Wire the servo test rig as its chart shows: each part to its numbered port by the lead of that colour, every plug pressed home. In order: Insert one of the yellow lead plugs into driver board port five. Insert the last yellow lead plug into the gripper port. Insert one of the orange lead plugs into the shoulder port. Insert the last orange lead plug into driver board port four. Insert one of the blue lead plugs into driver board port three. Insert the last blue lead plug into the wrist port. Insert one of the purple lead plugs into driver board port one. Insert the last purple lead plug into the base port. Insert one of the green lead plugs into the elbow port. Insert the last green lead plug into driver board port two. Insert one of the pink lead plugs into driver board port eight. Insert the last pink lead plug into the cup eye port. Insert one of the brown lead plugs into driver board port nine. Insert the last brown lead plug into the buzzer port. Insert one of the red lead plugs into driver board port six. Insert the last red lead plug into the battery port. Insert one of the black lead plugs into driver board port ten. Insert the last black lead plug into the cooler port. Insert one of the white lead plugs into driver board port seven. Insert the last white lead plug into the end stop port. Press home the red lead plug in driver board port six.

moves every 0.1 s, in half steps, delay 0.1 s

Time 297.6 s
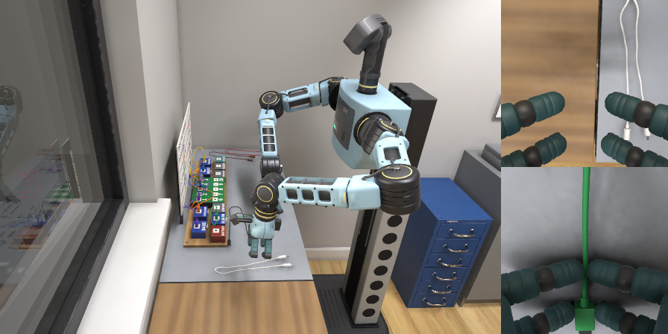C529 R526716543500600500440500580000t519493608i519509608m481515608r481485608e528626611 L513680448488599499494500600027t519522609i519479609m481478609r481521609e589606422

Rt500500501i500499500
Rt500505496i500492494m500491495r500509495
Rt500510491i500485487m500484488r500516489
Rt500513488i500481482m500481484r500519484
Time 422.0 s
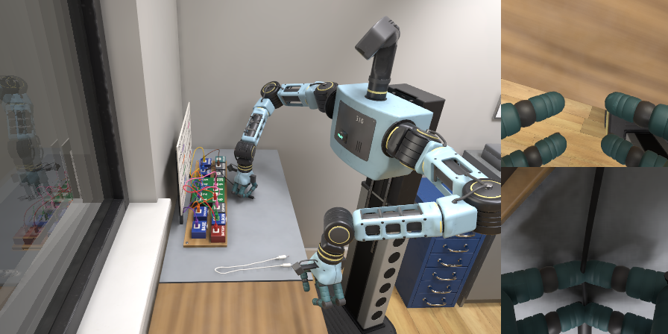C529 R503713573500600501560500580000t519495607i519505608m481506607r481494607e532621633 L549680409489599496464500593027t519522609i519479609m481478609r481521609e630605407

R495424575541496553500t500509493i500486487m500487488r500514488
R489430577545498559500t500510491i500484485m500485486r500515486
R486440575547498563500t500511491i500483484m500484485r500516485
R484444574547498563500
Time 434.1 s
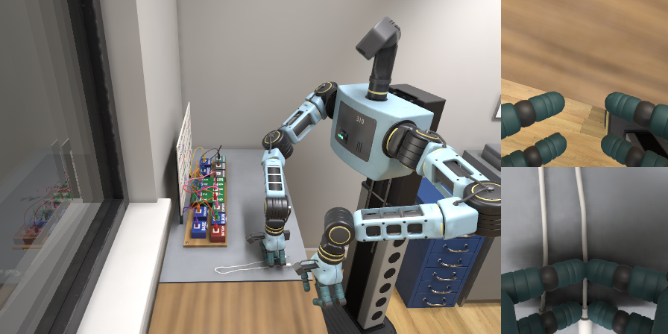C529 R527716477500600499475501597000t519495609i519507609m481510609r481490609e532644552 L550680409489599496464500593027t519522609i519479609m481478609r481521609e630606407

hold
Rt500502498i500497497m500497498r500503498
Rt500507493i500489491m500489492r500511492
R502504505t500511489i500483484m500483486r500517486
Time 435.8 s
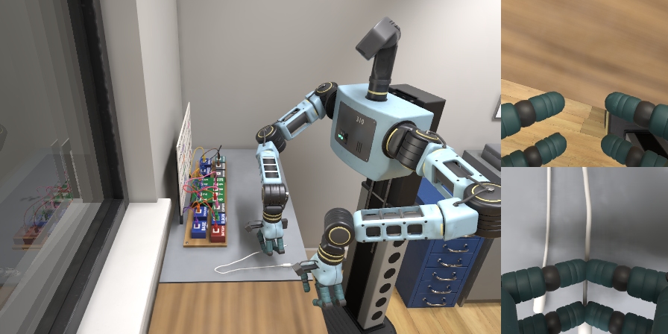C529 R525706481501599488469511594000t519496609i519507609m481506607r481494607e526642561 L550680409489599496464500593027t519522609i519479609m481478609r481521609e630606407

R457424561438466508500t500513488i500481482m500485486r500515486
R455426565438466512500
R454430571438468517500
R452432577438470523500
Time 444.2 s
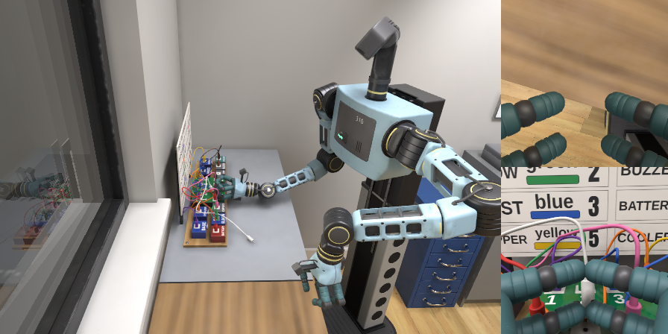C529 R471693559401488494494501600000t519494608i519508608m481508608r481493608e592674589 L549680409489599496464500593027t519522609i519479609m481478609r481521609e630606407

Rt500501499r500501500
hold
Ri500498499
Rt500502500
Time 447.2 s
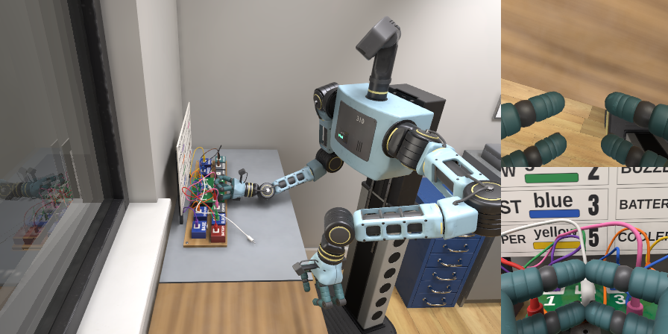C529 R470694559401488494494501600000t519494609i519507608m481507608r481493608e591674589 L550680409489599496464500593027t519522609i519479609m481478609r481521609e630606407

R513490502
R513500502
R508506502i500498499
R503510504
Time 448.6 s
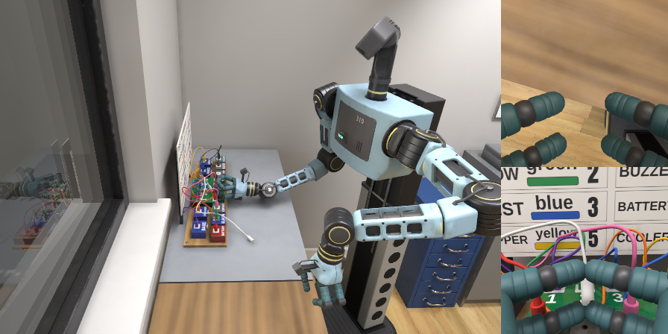C529 R472693559401488494494501600000t519494609i519507608m481507608r481493608e593674589 L550680409489599496464500593027t519522609i519479609m481478609r481521609e630606407

R503476504
R503486504
hold
hold
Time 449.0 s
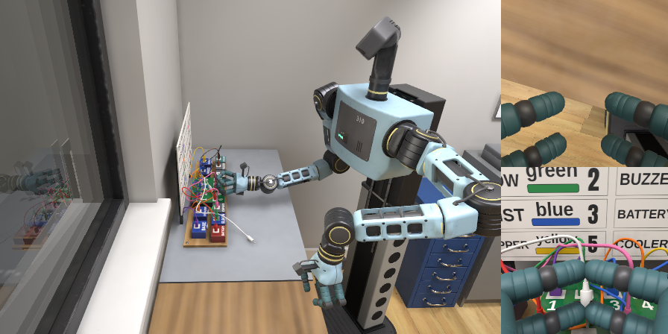C529 R472689559400495494494500600000t519494609i519507608m481507608r481493608e598673585 L550680409489599496464500593027t519522609i519479609m481478609r481521609e630606407

hold
hold
Re494502517
Re484504541
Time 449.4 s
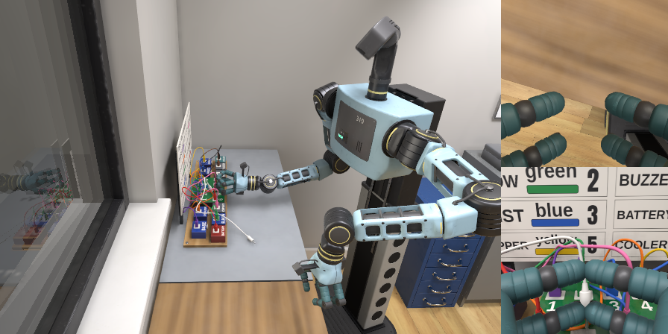C529 R472689559400494494494500600000t519494609i519507608m481507608r481493608e598673585 L550680409489599496464500593027t519522609i519479609m481478609r481521609e630606407

Re476504564
Re465500576
Re454496586
Re442488592
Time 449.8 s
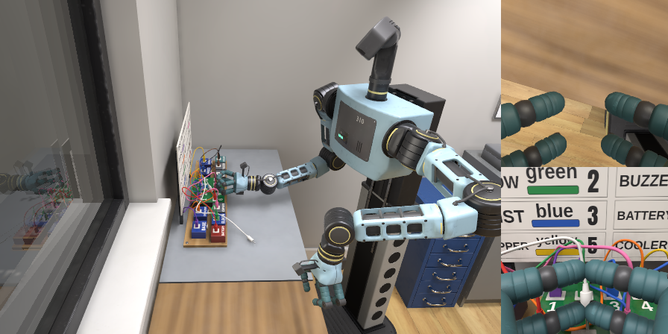C529 R472688559400494494494500600000t519494609i519507608m481507608r481493608e592673598 L550680409489599496464500593027t519522609i519479609m481478609r481521609e630606407

Ri500499499e430482595
Re419474589
R499500502e411468583
R499500502e405460572
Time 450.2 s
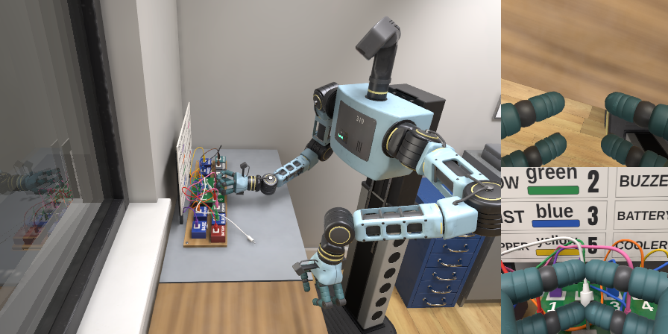C529 R472688559400494494494500600000t519494609i519507608m481507608r481493608e583671611 L550680409489599496464500593027t519522609i519479609m481478609r481521609e630606407

Re401456561
R501500503e403452549
Re405450536
Re408448524
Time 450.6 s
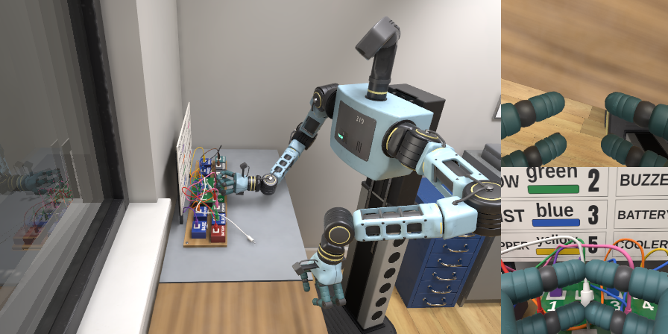C529 R472689559400494494494500600000t519494608i519508608m481507608r481493608e566663622 L550680409489599496464500593027t519522609i519479609m481478609r481521609e630606407

Re413448514
Re420450505
Re423452498
Re428454492
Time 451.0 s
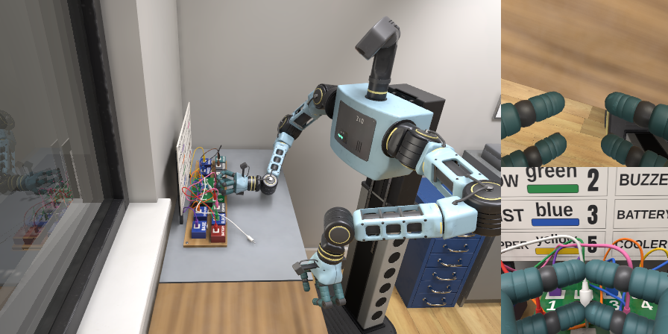C529 R472689559400494494494500600000t519494608i519508608m481507608r481493608e550654625 L550680409489599496464500593027t519522609i519479609m481478609r481521609e630606407

R497496501500500491500t500499500i500499500m500501500r500499500e438452494
R495490502501500480500t500494501i500505501m500504501r500495501
R493488501502500468500t500488501i500511501m500509501r500491501
R493490501501500461500t500488500i500512501m500509501r500490501
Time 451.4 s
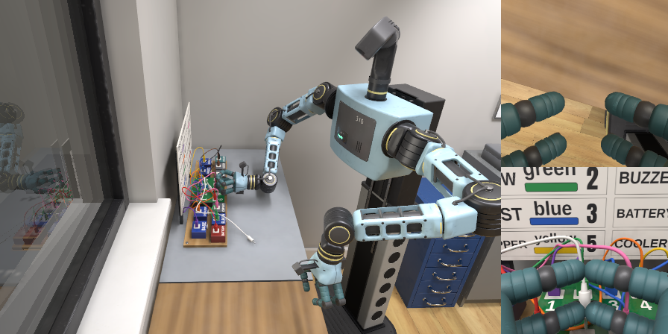C529 R472688560400499494494500600000t519492609i519508608m481509608r481492608e539646625 L550680409489599496464500593027t519522609i519479609m481478609r481521609e630606407

R491496500502500459500i500508500m500507500
R490500502501500461500
R490504502502500463500t500499500i500501500
R493502501501500470500
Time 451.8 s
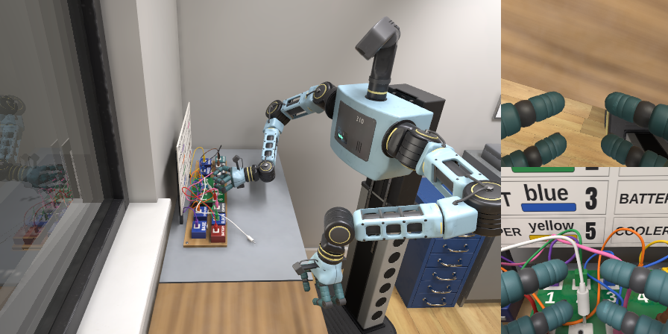C529 R470688560403523494494500600022t519481609i519519609m481517609r481483609e538640629 L550680409489599496464500593027t519522609i519479609m481478609r481521609e630606407

R497502501502500479500t500501500
Ri500499500
R502500501500500496500
hold
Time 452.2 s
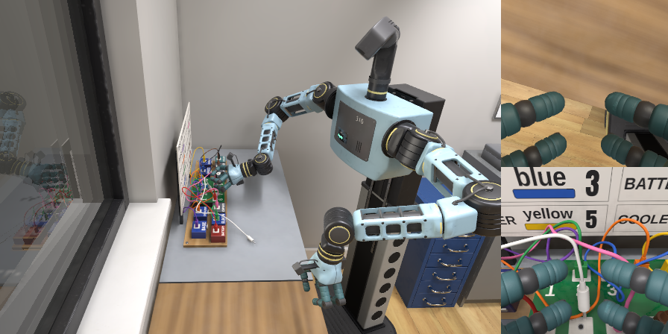C529 R469689560407537495494500600021t519481609i519519609m481518609r481482609e537637630 L550680409489599496464500593027t519522609i519479609m481478609r481521609e630606407

hold
R493498501499500506500
R486496497498498513500
R481498498499498515500
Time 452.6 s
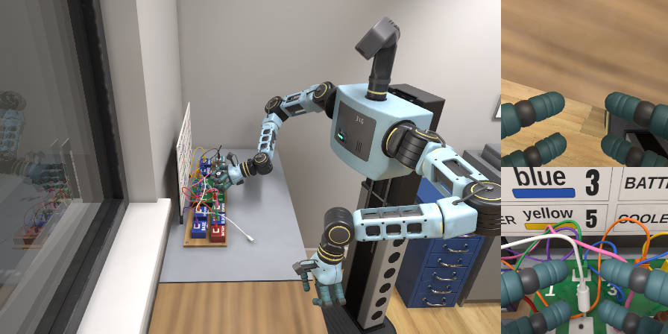C529 R469689560407537495494500600021t519482609i519518609m481518609r481482609e537637630 L550680409489599496464500593027t519522609i519479609m481478609r481521609e630606407

R483502498499498515500
R485504499498500513500
R487504500497500510500
R487502500
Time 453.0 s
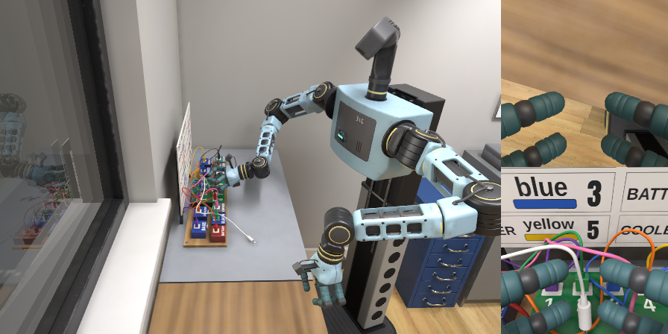C529 R465689559404528494493500600021t519482609i519518609m481518609r481482609e537639628 L550680409489599496464500593027t519522609i519479609m481478609r481521609e630606407

R487502500
Rm500500501
hold
R495500502m500501502
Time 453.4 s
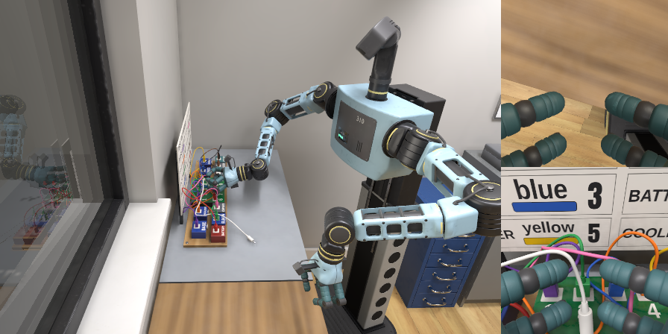C529 R464689559404526494493501600021t519482609i519518609m481518608r481482609e537640627 L550680409489599496464500593027t519522609i519479609m481478609r481521609e630606407

hold
hold
Rr500499501
hold
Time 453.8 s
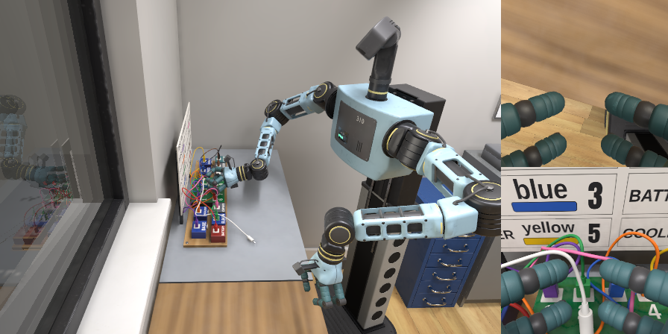C529 R464689559404526494493501600021t519482609i519518609m481518609r481482609e537640627 L550680409489599496464500593027t519522609i519479609m481478609r481521609e630606407

Rm500500502
Rt500502500i500498500m500498501r500502500
R495500502t500505500i500495500m500495500r500505500
R492500503m500495500
Rt500505500i500495500m500495500r500505500e493496497
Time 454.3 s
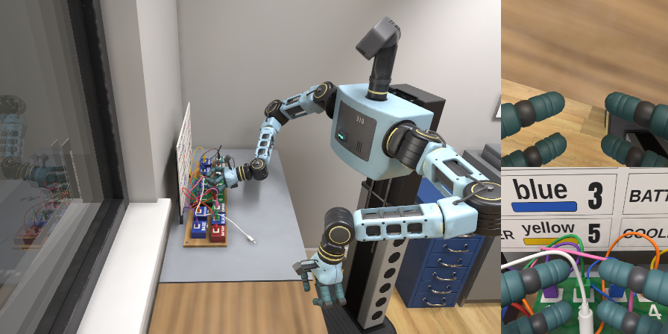C529 R463689559404526494493501600017t519484609i519517609m481517609r481483609e537640627 L550680409489599496464500593027t519522609i519479609m481478609r481521609e630606407

Rt500505500i500495500m500495500r500505500
R496500503t500505500i500495500m500495500r500505500
Rt500505500i500495500m500495500r500505500
Rt500505500i500495500m500495500r500505500
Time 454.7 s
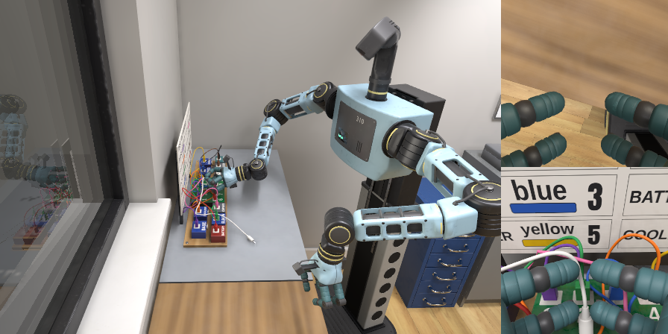C529 R463689559404526493493501600005t519490609i519511609m481511609r481489609e536639627 L550680409489599496464500593027t519522609i519479609m481478609r481521609e630606407

Rt500505500i500495500m500495500r500505500
Rt500505500i500495500m500501500r500499500
Rt500505500i500495500m500501500r500499500
Rt500505499i500494499
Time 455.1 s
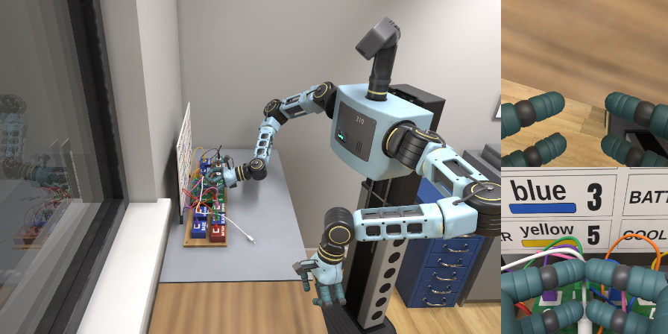C529 R462689559404526493493501600000t519494610i519507610m481509610r481491610e536639627 L550680409489599496464500593027t519522609i519479609m481478609r481521609e630606407

Rt500503498i500495498r500501499
Rt500507493i500490491m500491494r500509494
Rt500511489i500483484m500484488r500516488
Rt500512488i500482482m500484487r500516487
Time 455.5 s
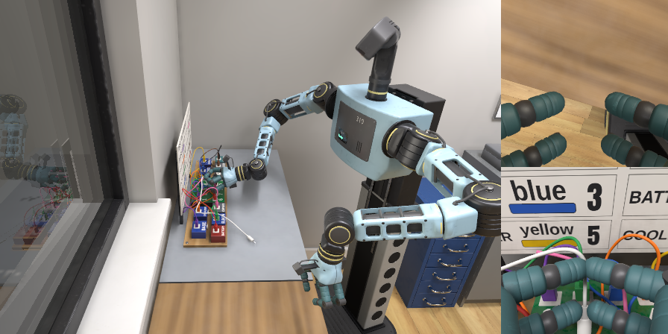C529 R462689559404526493493501600000t519496611i519507611m481509609r481492608e536639627 L550680409489599496464500593027t519522609i519479609m481478609r481521609e630606407

Rt500511490i500483484m500487489r500513489
hold
Ri500482483m500486488r500514488
Rt500512489i500482482r500515487
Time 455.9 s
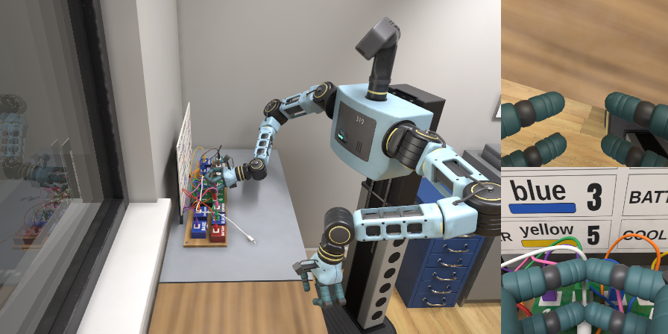C529 R462689559404526493493501600000t519496609i519506610m481506607r481493608e536639627 L550680409489599496464500593027t519522609i519479609m481478609r481521609e630606407

Rm500485487
Ri500481481r500515486
Rt500513488m500484485r500516485
Ri500480480
Rt500513487i500480479r500517484
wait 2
R499496502m500484485
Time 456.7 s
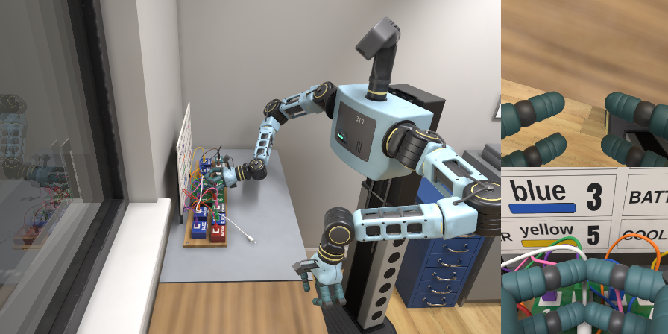C529 R462689559404526493493501600000t519496609i519506610m481506607r481494608e536639627 L550680409489599496464500593027t519522609i519479609m481478609r481521609e630606407

R502492501
R504488502
R508486502501500503500
R513488502500500513500
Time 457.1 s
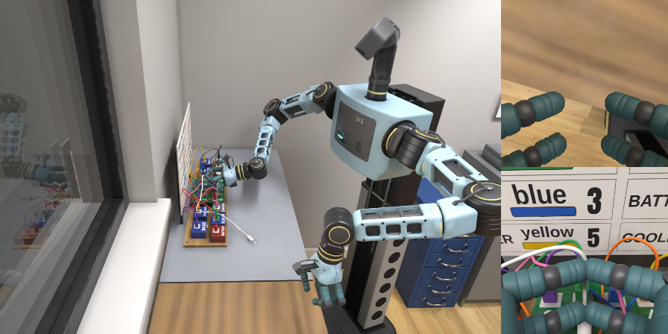C529 R463688559404526493493501600000t519496609i519506610m481506608r481494608e536639628 L550680409489599496464500593027t519522609i519479609m481478609r481521609e630606407

R517492502500500522500
R520496501499500529500
R520496501498500532500
R521496502498500532500t500513488
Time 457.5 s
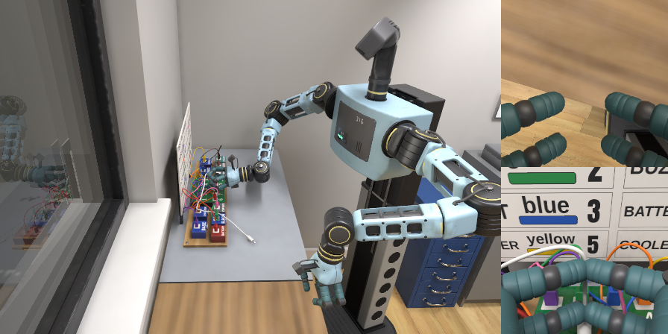C529 R465686559401513494493500600000t519496609i519506610m481506608r481494608e537641627 L550680409489599496464500593027t519522609i519479609m481478609r481521609e630606407

R522496500498500532500
R522496500499502530500
R520496501499502529500
R514498503499500520500
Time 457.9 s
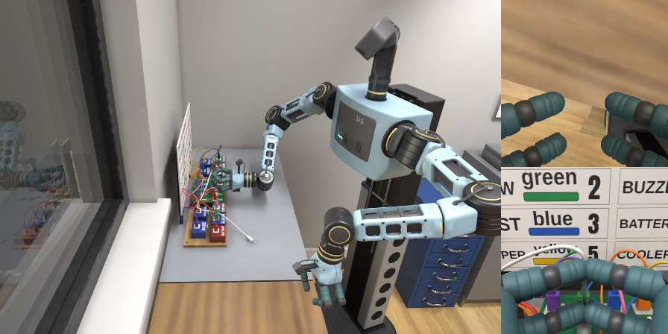C529 R469685559400494494494500600000t519496609i519506610m481506607r481494608e538645624 L550680409489599496464500593027t519522609i519479609m481478609r481521609e630606407

R508498502
hold
hold
hold
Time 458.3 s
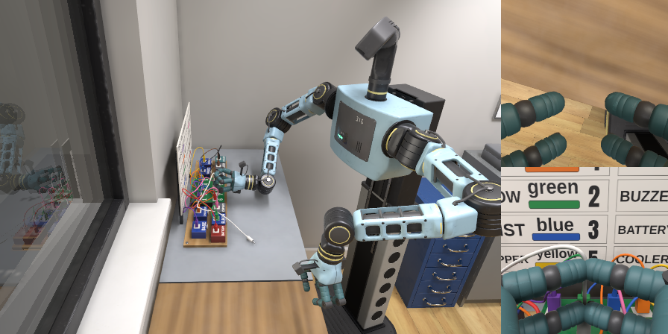C529 R470685559401488493493499600000t519496609i519506610m481506607r481494608e539647623 L550680409489599496464500593027t519522609i519479609m481478609r481521609e630606407

hold
R498502499504500500500
R496506498510500503500
R498508499
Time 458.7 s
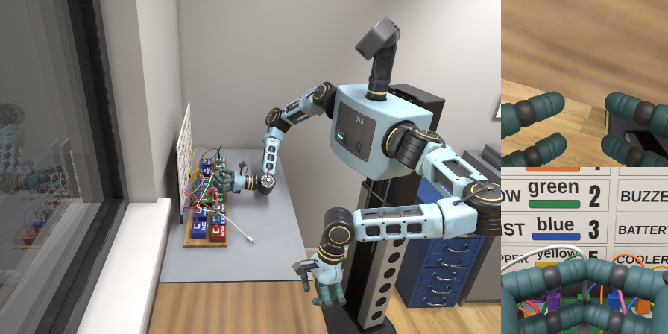C529 R470685559401488493494498600000t519496609i519506610m481506607r481494608e538647623 L550680409489599496464500593027t519522609i519479609m481478609r481521609e630606407

R500508500504500500500
R502508501
R502508501
R504508502
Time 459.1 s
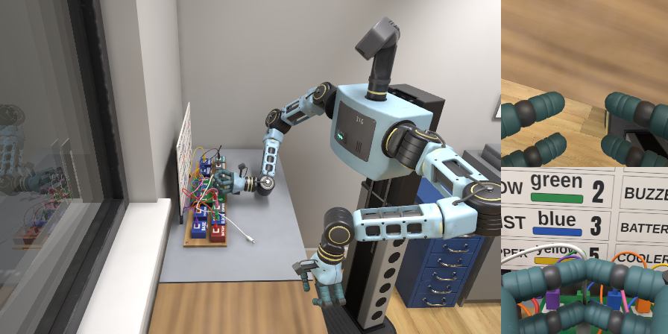C529 R469687559401488493494495600000t519496609i519506610m481506608r481494608e538648622 L550680409489599496464500593027t519522609i519479609m481478609r481521609e630606407

R504510502
R504512502
hold
hold
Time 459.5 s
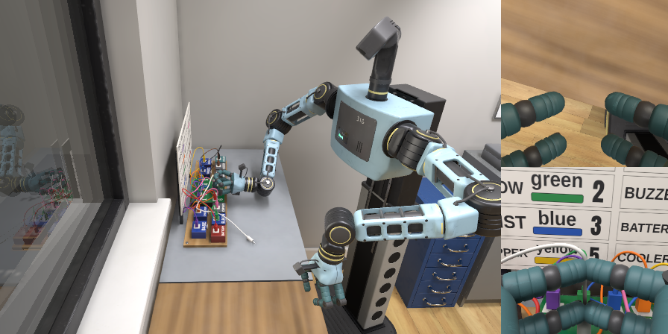C529 R469687558401487493494495600000t519496609i519506610m481506608r481494608e538648621 L550680409489599496464500593027t519522609i519479609m481478609r481521609e630606407

hold
hold
R505510503
hold
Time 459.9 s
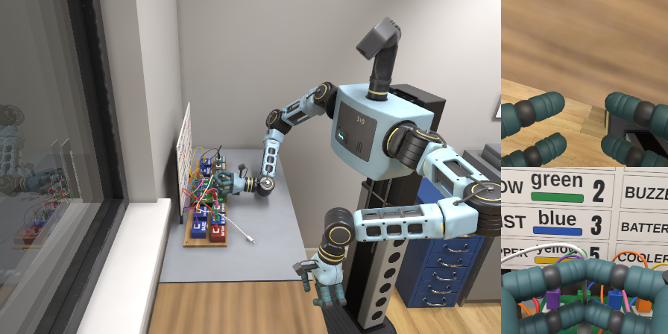C529 R469687558401487493494495600000t519496609i519506610m481506608r481494609e538648621 L550680409489599496464500593027t519522609i519479609m481478609r481521609e630606407

hold
R503502504
R501496503
R503494504
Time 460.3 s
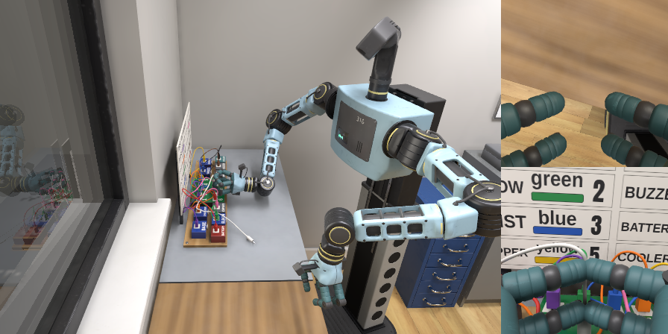C529 R469687558401488493494495600000t519496609i519506610m481506608r481494609e538648622 L550680409489599496464500593027t519522609i519479609m481478609r481521609e630606407

R505492503
hold
hold
hold
